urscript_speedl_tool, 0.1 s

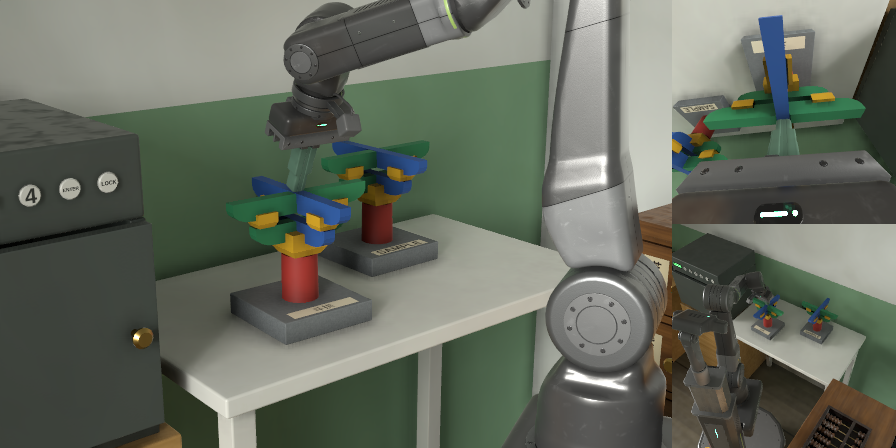R -58 326 1315, -23 92 31, -81 0 -59, 0. Base. Camera 1310, 0 28 96, 100 1 0

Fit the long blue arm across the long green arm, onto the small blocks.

speedl(in_tool([-0.018, 0.000, -0.053, 0.00, 0.00, 0.00]), a=5)
rq_move(162)
set_base([0.000, 0.000, 0.00])
